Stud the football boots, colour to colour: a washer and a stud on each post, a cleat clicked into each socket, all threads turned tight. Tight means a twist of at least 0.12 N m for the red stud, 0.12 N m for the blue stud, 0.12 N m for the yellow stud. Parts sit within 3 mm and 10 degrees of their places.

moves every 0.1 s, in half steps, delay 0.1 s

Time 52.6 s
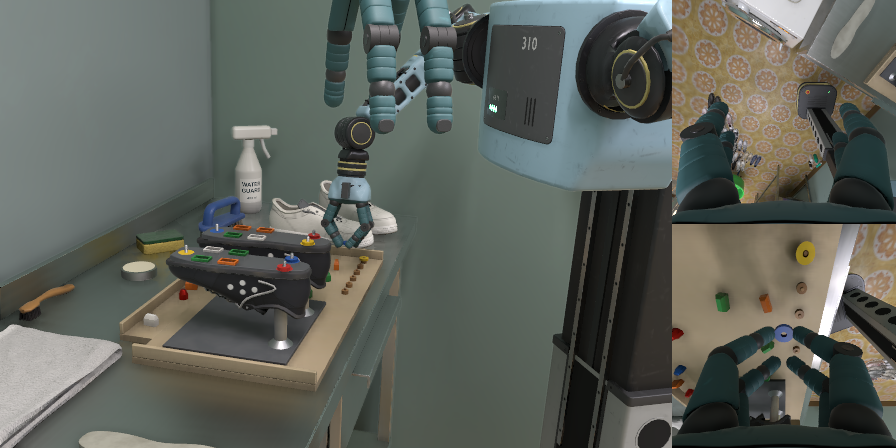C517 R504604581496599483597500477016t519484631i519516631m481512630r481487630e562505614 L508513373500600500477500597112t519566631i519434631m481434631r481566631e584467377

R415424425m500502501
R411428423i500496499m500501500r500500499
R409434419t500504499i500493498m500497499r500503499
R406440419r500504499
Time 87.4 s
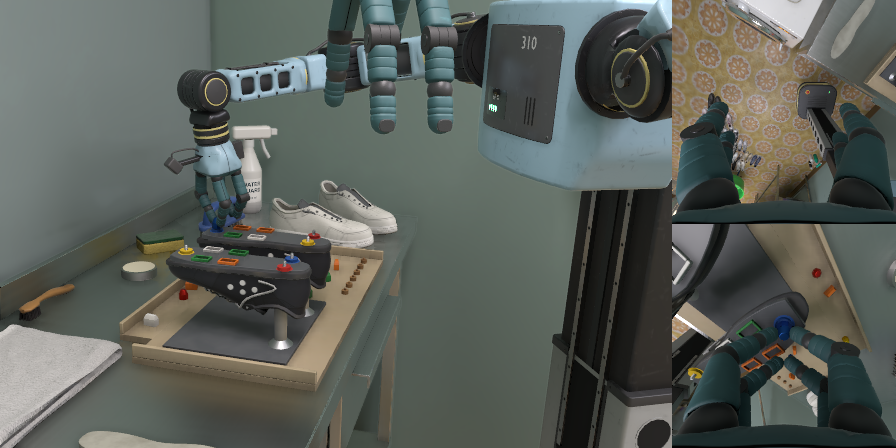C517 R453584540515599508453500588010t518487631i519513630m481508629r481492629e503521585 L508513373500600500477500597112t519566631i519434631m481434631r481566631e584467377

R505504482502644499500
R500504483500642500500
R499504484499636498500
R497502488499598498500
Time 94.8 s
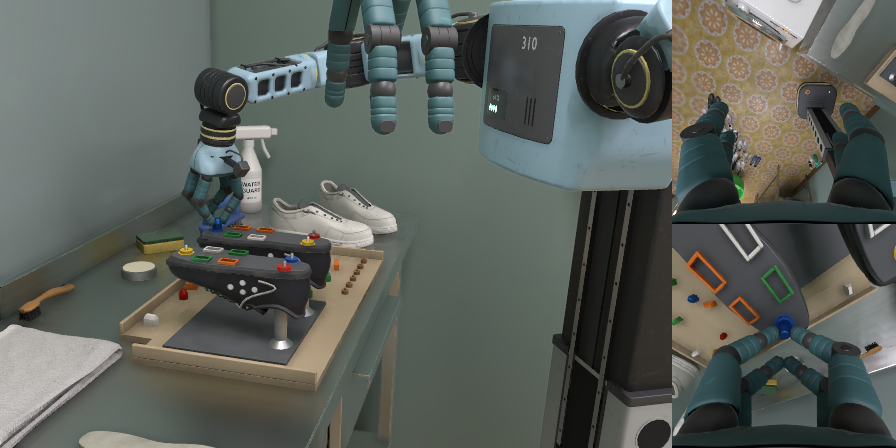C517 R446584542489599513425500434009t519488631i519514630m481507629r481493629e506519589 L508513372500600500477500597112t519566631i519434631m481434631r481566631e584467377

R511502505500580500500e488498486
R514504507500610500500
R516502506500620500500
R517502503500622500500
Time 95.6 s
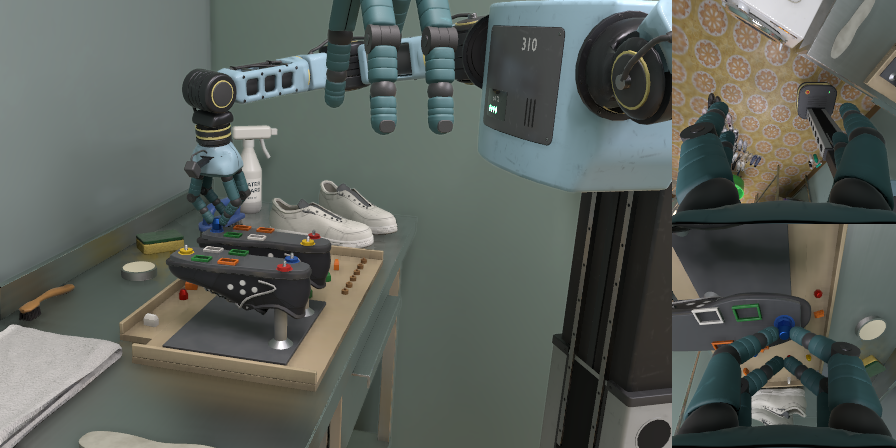C517 R451584542508599514412500547009t519488631i519513630m481507629r481493629e503521585 L508513372500600500477500597112t519566631i519434631m481434631r481566631e584467377

R512502489502624499500e498506494
R509502489500624500500e499502498
R508502487500618500500
R504502492500584500500
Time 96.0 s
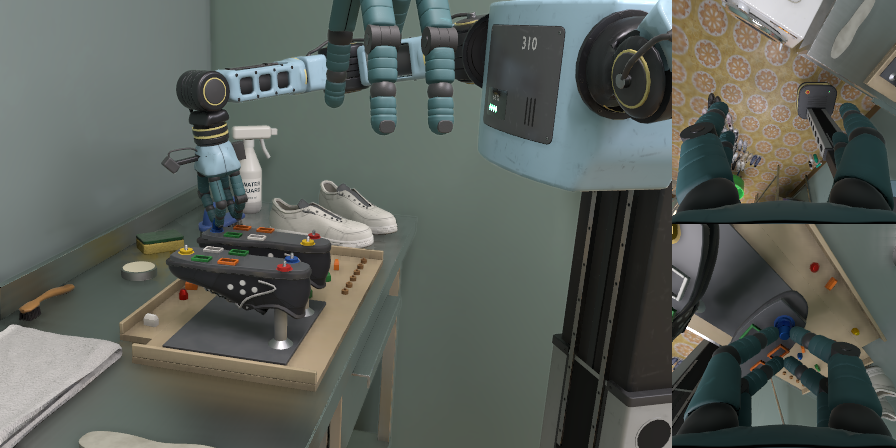C517 R453584540516599506463500593009t519488631i519513630m481507629r481493629e504522585 L508514372500600500477500597112t519566631i519434631m481434631r481566631e584467377

R502502496500546500500
hold
hold
hold
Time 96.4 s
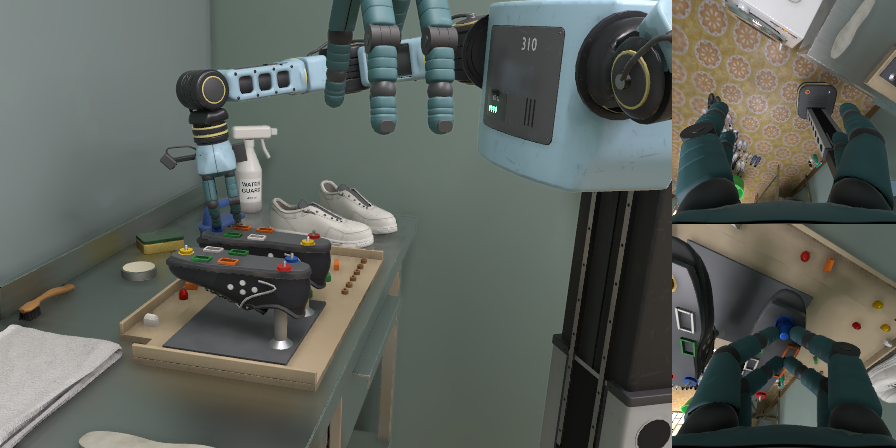C517 R453584539517599503482500598009t519488631i519513630m481507629r481493629e504522585 L508513372500600500477500597112t519566631i519434631m481434631r481566631e584467377

hold
R501502502t500503499i500496499m500499500r500501500
R501500502500494500500t501500500i500500499m500499500r500499500
R499500506500456500500t500498500i500502500m500502500r500498500
R496500512500414500500t500496500i500504500m500504500r500496500
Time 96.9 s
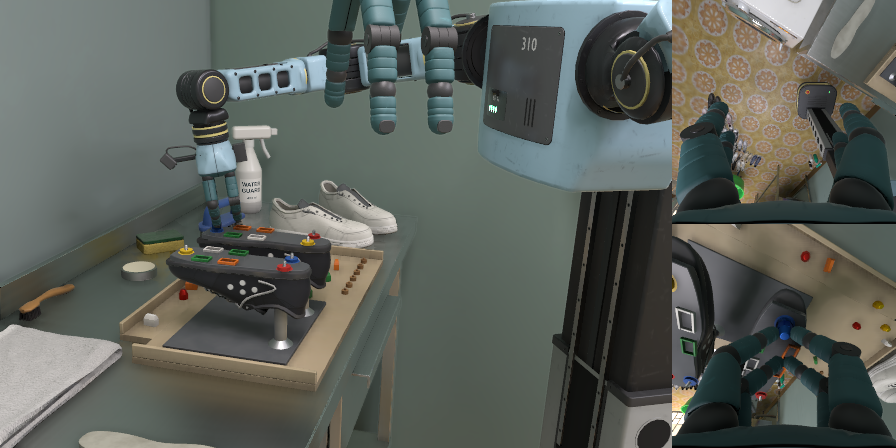C517 R453584539516599504476500597012t519487631i519515630m481507629r481492629e504522585 L508513372500600500477500597112t519566631i519434631m481434631r481566631e584467377

R493500514502382499500t500496500m500505500r500496500
R491500516502370499500e494488495
R489498512500364500500i500499500m500502500
R488498511500364500500t500499500m500503501r500497501
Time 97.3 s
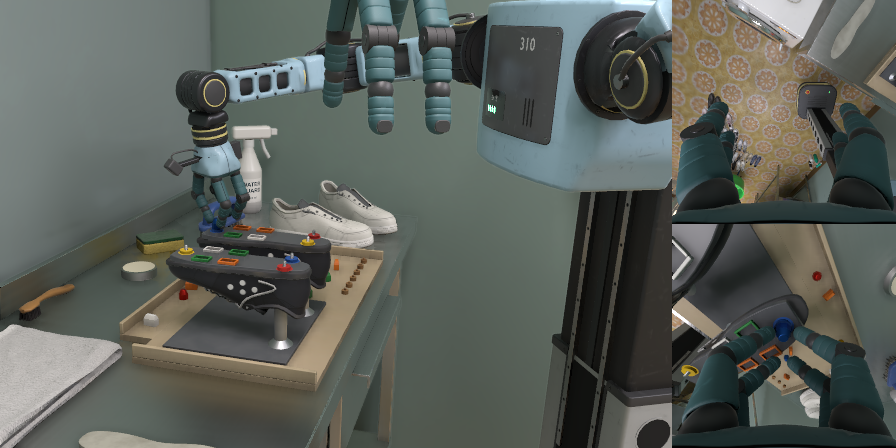C517 R451584542510599514418500558018t519483631i519518630m481512629r481488629e503521585 L508513372500600500477500597112t519566631i519434631m481434631r481566631e584467377

R486498507501362502500i500499500m500504501r500496501
R486498505501362502500i500501500m500505501r500496501
R486498500500362500500m500504501r500496501
R486500497500364500500i500501501m500503501e511490517
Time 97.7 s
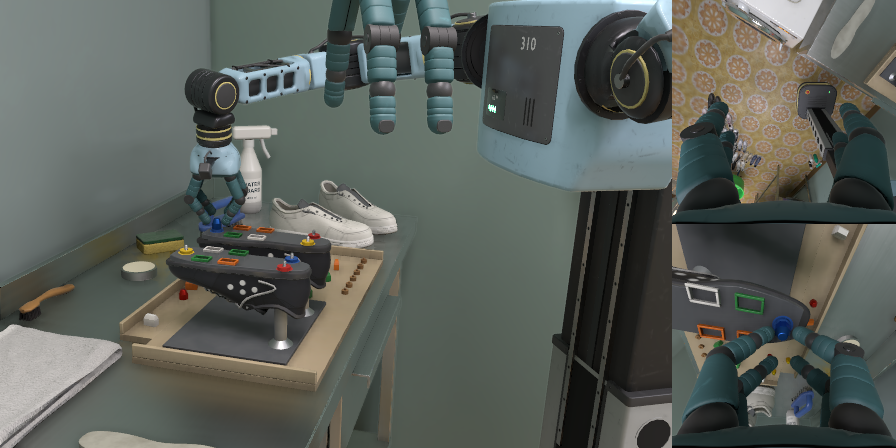C517 R448584542497599517402500482018t519483631i519517630m481516630r481484630e504520587 L508513373500600500477500597112t519566631i519434631m481434631r481566631e584467377

R486500493500364500500m500502501r500498501e510490515
R487500492501364502500e511490517
R489498488501362502500e510490515
R493498486500362500500t500499500e514494517
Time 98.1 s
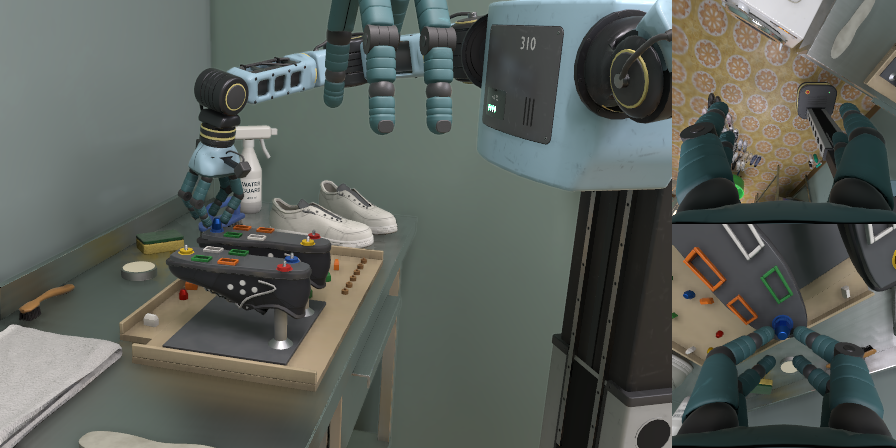C517 R445584541485598510444500417019t519483631i519518631m481518631r481482631e507518590 L508513372500600500477500597112t519566631i519434631m481434631r481566631e584467377

R496498483500362500500e512496514
R500498483500364500500
R505500482500364500500
R508500483501364502500
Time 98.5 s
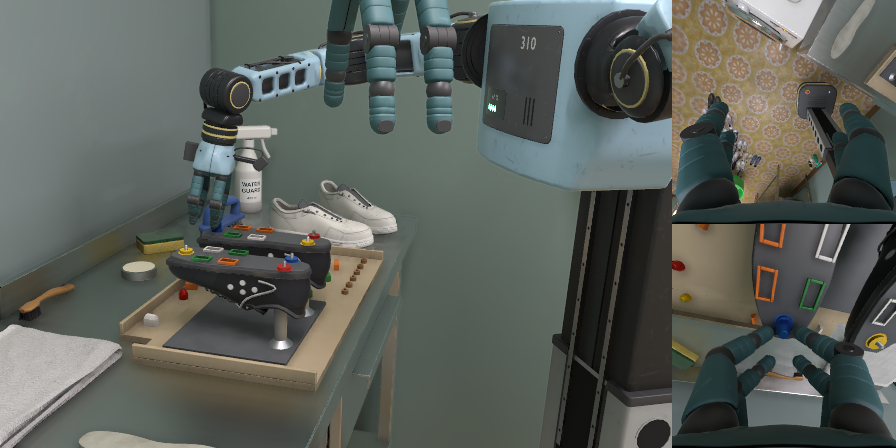C517 R445584537483599497519500402020t519482631i519518631m481518631r481482631e509517592 L508513373500600500477500597112t519566631i519434631m481434631r481566631e584467377

R510500486499362503500
R513498487498362501500
R515498490500362500500e493498493
R518498490500362500500e492496491
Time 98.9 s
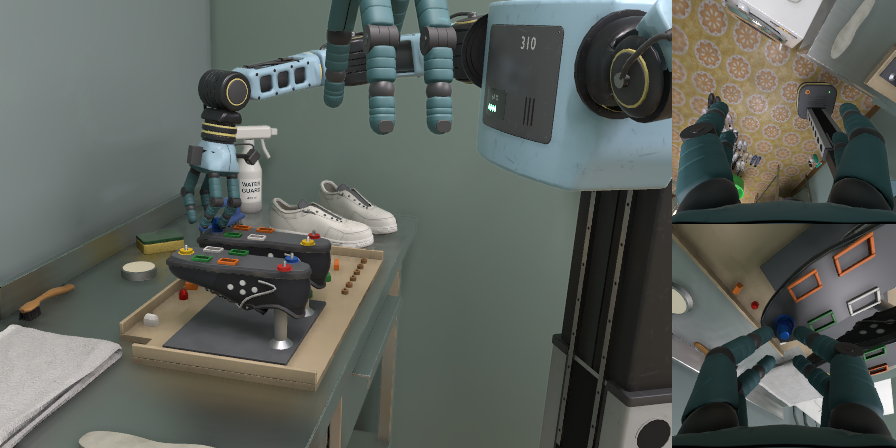C517 R446584535491599486583500445020t519482631i519518631m481518631r481482631e509518593 L508513373500600500477500597112t519566631i519434631m481434631r481566631e584467377

R520498494500362500500
R519498497498370501500
R514498500498408501500
R510500500498448501500
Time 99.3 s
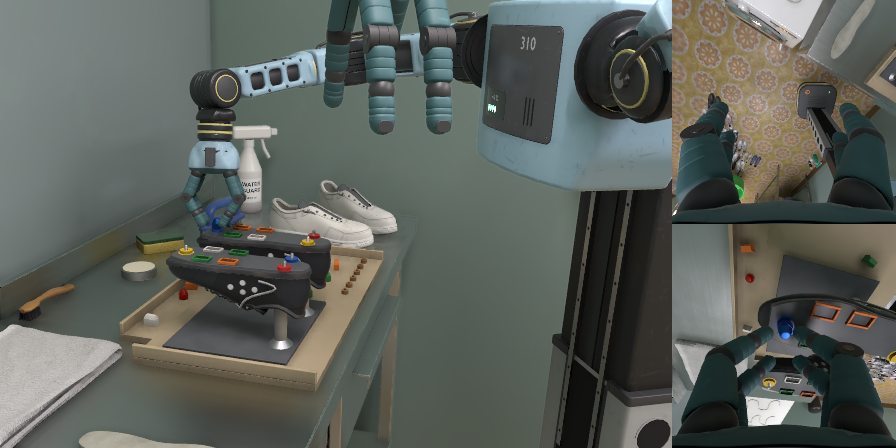C517 R449584534503598483599500514020t519482631i519518631m481518631r481482631e507518591 L508513372500600500477500597112t519566631i519434631m481434631r481566631e584467377

hold
hold
hold
R501498502
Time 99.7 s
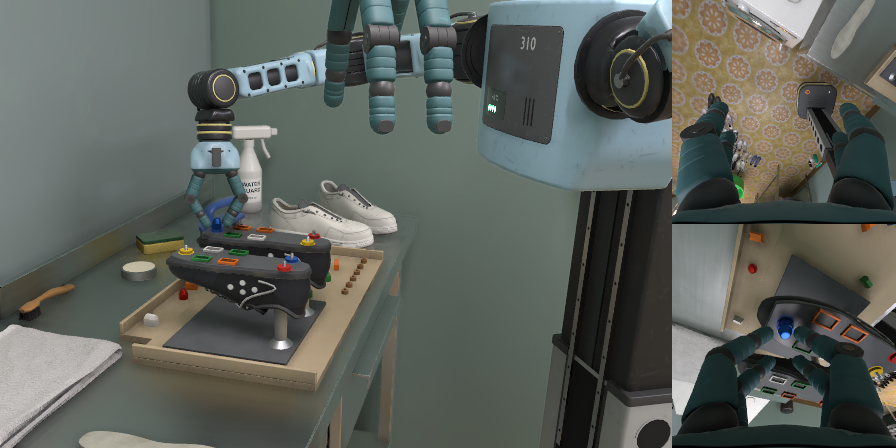C517 R450584534504598482597500523020t519482631i519518631m481518631r481482631e507518591 L508513373500600500477500597112t519566631i519434631m481434631r481566631e584467377

hold
Rt500505500i500495500m500496500r500505500
R502498503
R502498503503502501500t500505500i500499500m500496500r500505500
Rt500501500i500497499m500499500r500501500
Rt500505497i500488495m500491496r500509496
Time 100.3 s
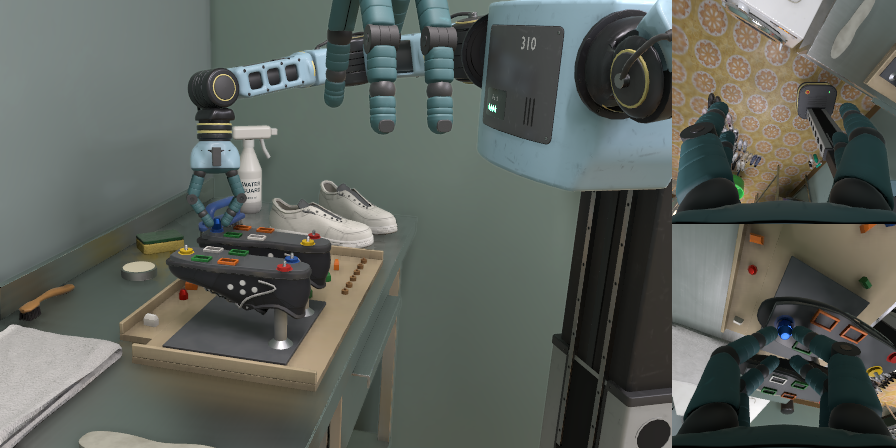C517 R450584534504599483597500522014t519486631i519516632m481514631r481487631e507518591 L508513373500600500477500597112t519566631i519434631m481434631r481566631e584467377

R503502501500500500500t500504498i500490496m500493497r500507497
R498502501500522500500t500505499i500490497m500494498r500507498
R494502502498558501500r500503499
R489502502498592501500
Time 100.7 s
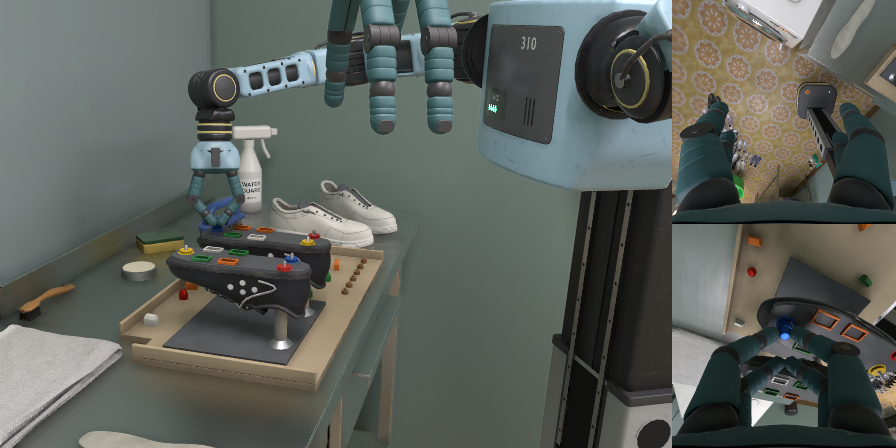C517 R449584534502599483599500511009t519488630i519514631m481508628r481493629e508518591 L508513372500600500477500597112t519566631i519434631m481434631r481566631e584467377

R486502505500612500500e510496510
R487504506500620500500e503494505
R487504509498622501500
R488504511498624501500
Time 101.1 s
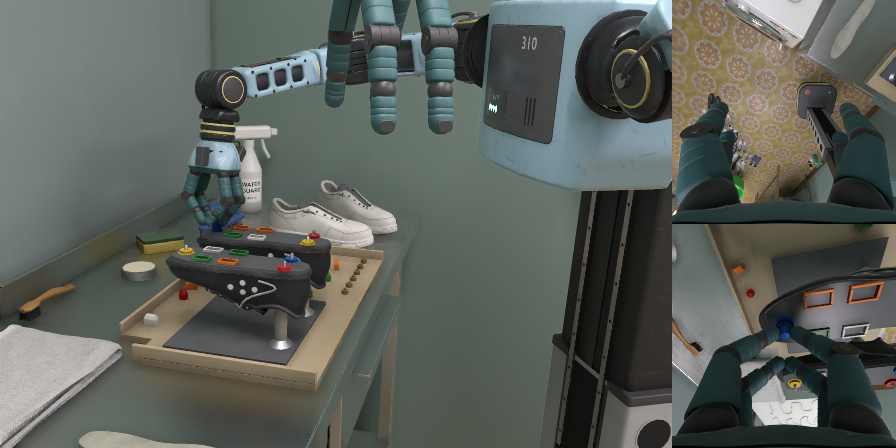C517 R447584535491599486585501448009t519488631i519514631m481508629r481494629e509517593 L508513372500600500477500597112t519566631i519434631m481434631r481566631e584467377

R490502514498624501500
R491504516498624501500
R494504516498622501500
R497504517498622501500
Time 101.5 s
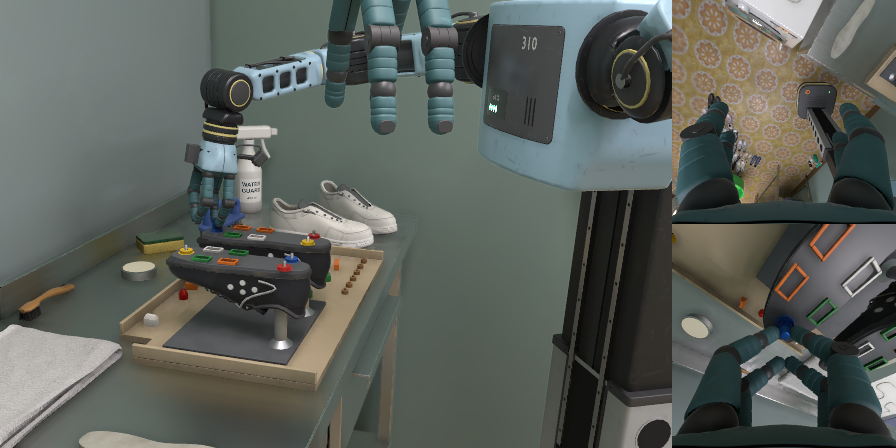C517 R445584537483598495531500405009t519488631i519514631m481508629r481494629e509518592 L508513372500600500477500597112t519566631i519434631m481434631r481566631e584467377

R501504519500624500500e489500488
R501504516500602500500
R502502511500564500500
hold
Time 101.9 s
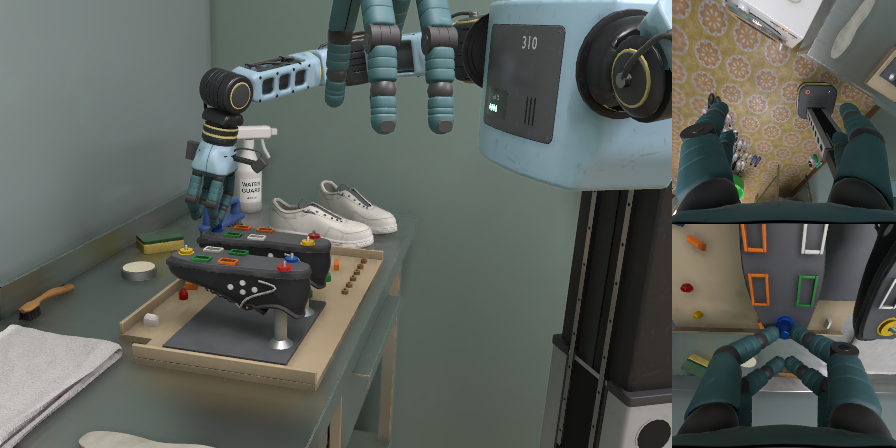C517 R445584540484599505473500404009t519488631i519514631m481508629r481494629e508518591 L508513372500600500477500597112t519566631i519434631m481434631r481566631e584467377

Rt500504498
R499504503501504502500
hold
hold
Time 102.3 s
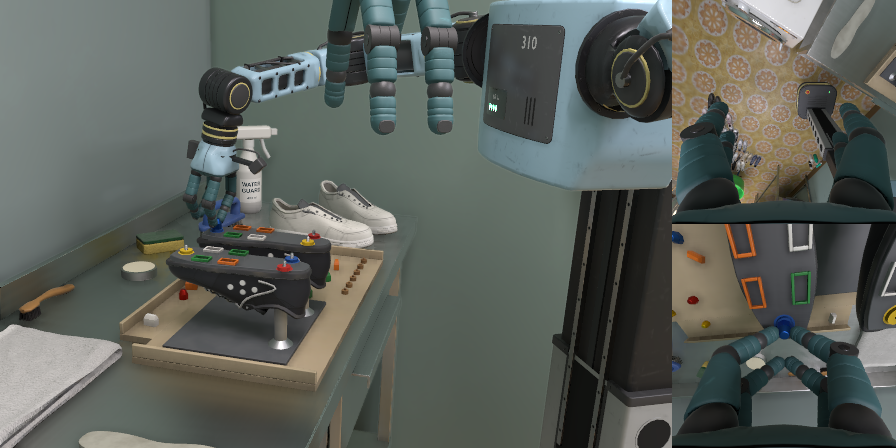C517 R445584540484598506468500405009t519488630i519513631m481508629r481494629e507518591 L508513372500600500477500597112t519566631i519434631m481434631r481566631e584467377

hold
R503502508500540500500
R506502513500578500500
R510502515500608500500
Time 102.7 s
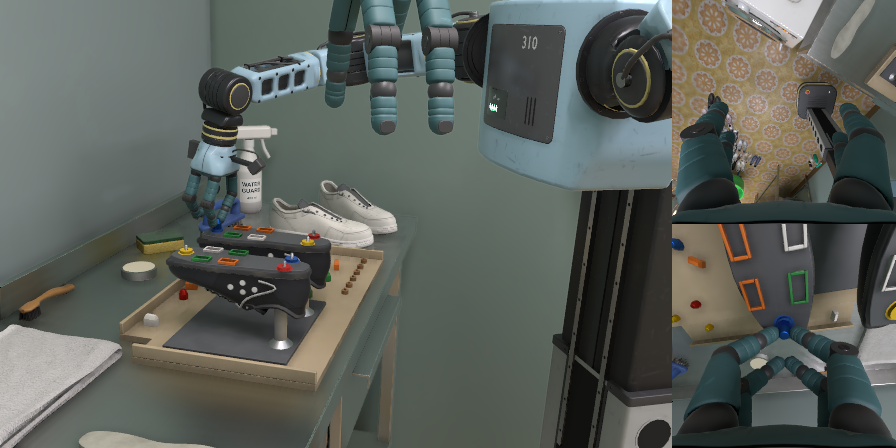C517 R445584541485599509452500412009t519488630i519513631m481508629r481494629e507518590 L508513372500600500477500597112t519566631i519434631m481434631r481566631e584467377

R512502514500618500500
R515502512501622502500e484504480
R517504510501624502500e485500481
R517504508501624502500
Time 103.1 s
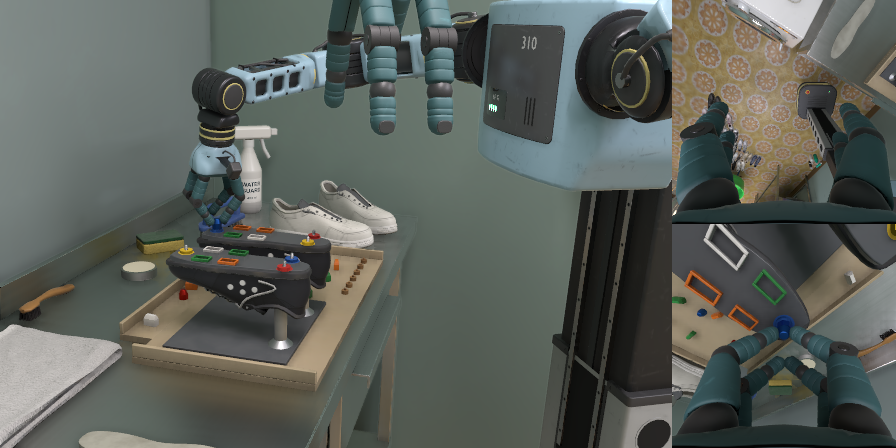C517 R448584542494598516407500463009t519488630i519513631m481508629r481494629e505519587 L508513372500600500477500597112t519566631i519434631m481434631r481566631e584467377

R518502505500624500500
R518504502500624500500
R518504498500624500500
R518504495500624500500
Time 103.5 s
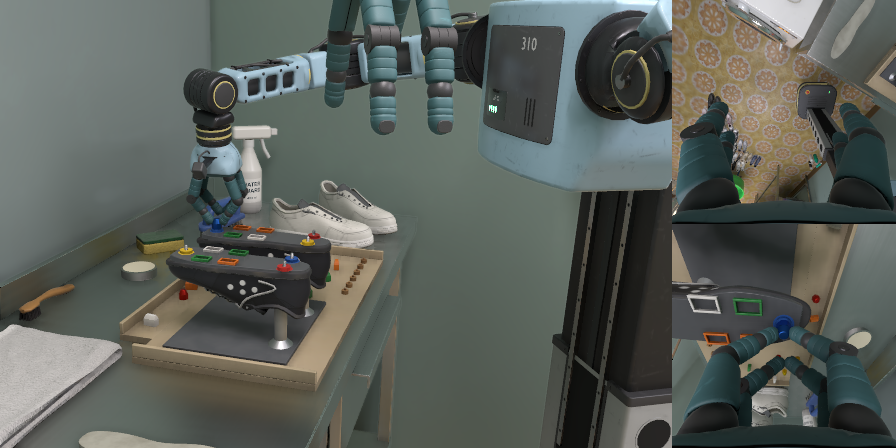C517 R450584542505599516405500532009t518488630i519512631m481508629r481494629e504520585 L508513372500600500477500597112t519566631i519434631m481434631r481566631e584467377

R514502493502616499500
R511502495502584499500
hold
hold
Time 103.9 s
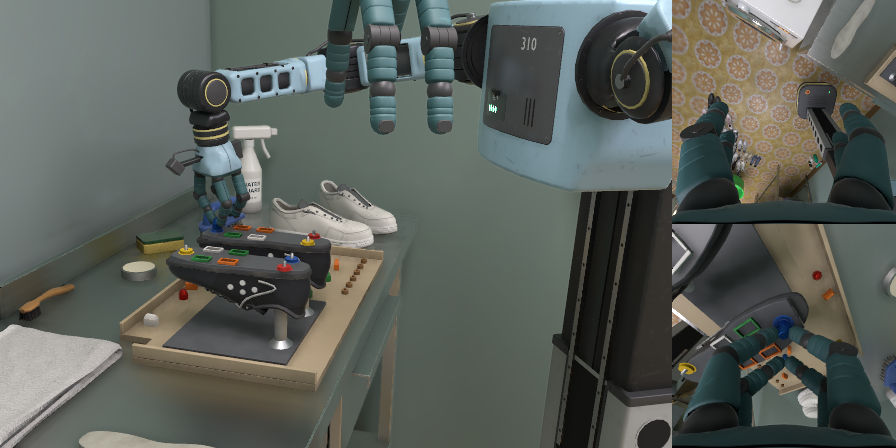C517 R452584541513598512434500575008t518488630i519512631m481508629r481494629e503522585 L508513372500600500477500597112t519566631i519434631m481434631r481566631e584467377

R503504501500506500500
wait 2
Ri499494498
R502502499t500502499i499497499m500499500r500501500
R502500499t501500500i500499500m500499500r500499500
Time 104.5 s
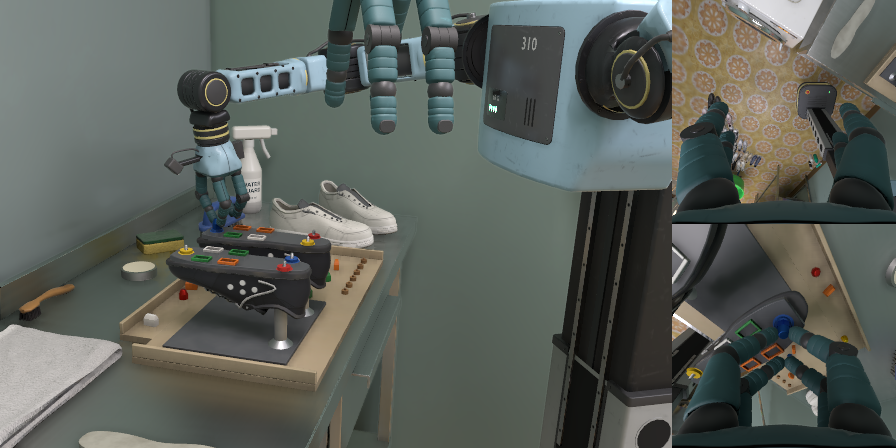C517 R452584541513599511436500577008t518487630i519512631m481508629r481493629e503522585 L508513372500600500477500597112t519566631i519434631m481434631r481566631e584467377

Rt500498500i500502500m500502500r500498500
Rt500496500i500504500m500505500r500496500
R501500502500480500500t500496500i500504500m500505500r500496500
R498500504500446500500e495490496
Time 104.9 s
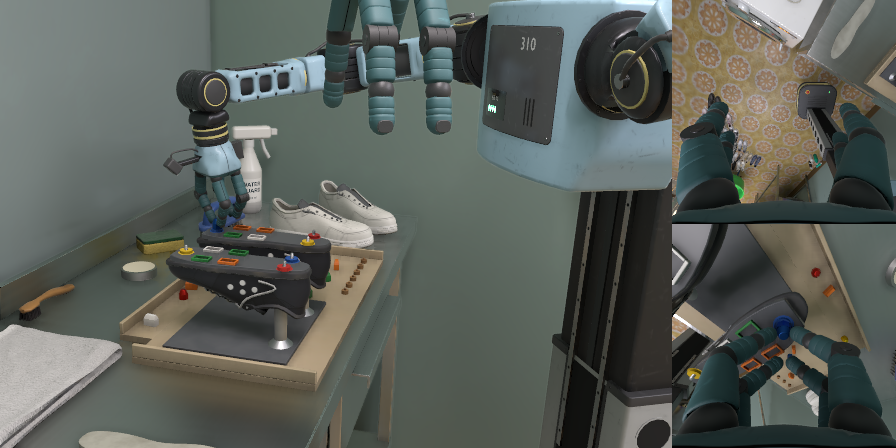C517 R452584541513598512434500575015t518484630i519515631m481511629r481490629e503522585 L508513372500600500477500597112t519566631i519434631m481434631r481566631e584467377

R495498506500416500500t500499500i500502500
R491498508500398500500t500499500i500502500m500503501r500495501
R490500507500392500500m500504501r500494501
R489504505500390500500m500505502r500494502
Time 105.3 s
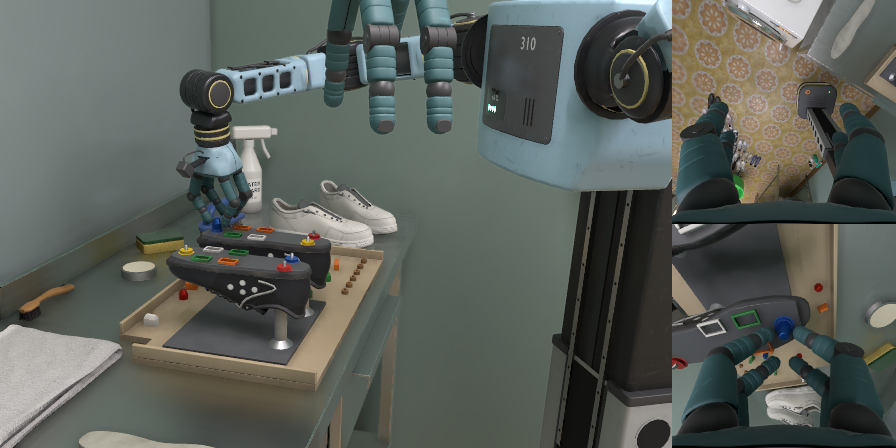C517 R451584542505598517405500531019t518482630i519518631m481514629r481486629e503520585 L508513372500600500477500597112t519566631i519434631m481434631r481566631e584467377

R488506503500390500500i500501500
R487506502500390500500m500503501r500497501
R490506500500410500500t501499500e506494508
R494502499500444500500
